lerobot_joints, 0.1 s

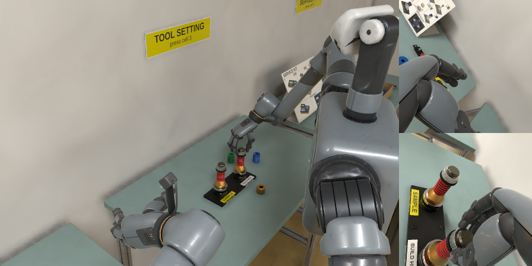R joints 8 112 -68 106 16 24 54, 383 -488 1001, 0 -1 -100, 82 57 0, 31, tips 17 23 124, 26 70 125, 6 70 125, -14 43 57. L joints -17 49 36 129 -92 67 -103, 443 259 1309, 32 -90 -30, -80 -43 42, 96, tips 17 13 122, 29 -106 123, 6 -107 125, -18 -107 121. Torso joints 832. Base. Camera 166 764 1807, 26 -83 -50, -95 -31 1
{"right_j1.pos": 8.2, "right_j2.pos": 111.8, "right_j3.pos": -68.2, "right_j4.pos": 105.5, "right_j5.pos": 16.5, "right_j6.pos": 23.6, "right_j7.pos": 54.2, "right_grip.pos": 32, "right_thumb_x.pos": 17.5, "right_thumb_y.pos": 22.9, "right_thumb_z.pos": 123.6, "right_index_x.pos": 25.6, "right_index_y.pos": 69.9, "right_index_z.pos": 124.8, "right_middle_x.pos": 5.6, "right_middle_y.pos": 70.1, "right_middle_z.pos": 124.6, "right_ring_x.pos": -13.6, "right_ring_y.pos": 43.2, "right_ring_z.pos": 56.6, "left_j1.pos": -17.4, "left_j2.pos": 48.6, "left_j3.pos": 36.4, "left_j4.pos": 128.5, "left_j5.pos": -91.7, "left_j6.pos": 67.4, "left_j7.pos": -102.7, "left_grip.pos": 100, "left_thumb_x.pos": 16.8, "left_thumb_y.pos": 12.6, "left_thumb_z.pos": 122.0, "left_index_x.pos": 29.1, "left_index_y.pos": -106.0, "left_index_z.pos": 123.5, "left_middle_x.pos": 5.6, "left_middle_y.pos": -106.9, "left_middle_z.pos": 124.6, "left_ring_x.pos": -18.0, "left_ring_y.pos": -107.0, "left_ring_z.pos": 121.0, "t1.pos": 832.3, "forward.pos": 0.0, "left.pos": 0.0, "turn_left.pos": 0.0}

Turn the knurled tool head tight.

{"right_j1.pos": 8.2, "right_j2.pos": 111.3, "right_j3.pos": -67.8, "right_j4.pos": 104.0, "right_j5.pos": 13.1, "right_j6.pos": 25.6, "right_j7.pos": 55.6, "right_grip.pos": 33, "right_thumb_x.pos": 17.6, "right_thumb_y.pos": 21.9, "right_thumb_z.pos": 123.6, "right_index_x.pos": 25.6, "right_index_y.pos": 71.5, "right_index_z.pos": 124.8, "right_middle_x.pos": 5.6, "right_middle_y.pos": 71.6, "right_middle_z.pos": 124.7, "right_ring_x.pos": -13.5, "right_ring_y.pos": 43.3, "right_ring_z.pos": 56.6, "left_j1.pos": -17.4, "left_j2.pos": 48.6, "left_j3.pos": 36.4, "left_j4.pos": 128.5, "left_j5.pos": -91.7, "left_j6.pos": 67.4, "left_j7.pos": -102.7, "left_grip.pos": 100, "left_thumb_x.pos": 16.8, "left_thumb_y.pos": 12.6, "left_thumb_z.pos": 122.0, "left_index_x.pos": 29.1, "left_index_y.pos": -105.9, "left_index_z.pos": 123.5, "left_middle_x.pos": 5.6, "left_middle_y.pos": -106.9, "left_middle_z.pos": 124.6, "left_ring_x.pos": -18.0, "left_ring_y.pos": -107.0, "left_ring_z.pos": 121.0, "t1.pos": 832.3, "forward.pos": 0.1, "left.pos": -0.1, "turn_left.pos": 0.0}
